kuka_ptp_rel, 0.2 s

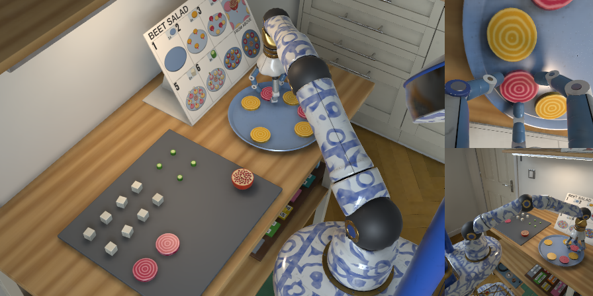R joints 31 62 -22 51 20 71 -124, 533 -406 25, -1 1 -100, 26 96 0, 50, tips 0 -33 146, 29 16 146, -29 17 146. Torso joints 519. Base. Camera -30 672 1127, 38 -55 -75, -82 -57 0

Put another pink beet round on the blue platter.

PTP_REL {A1 0.07, A2 0.46, A3 0.11, A4 -0.22, A5 0.02, A6 -0.23, A7 0.05}
GRIP(35.5)
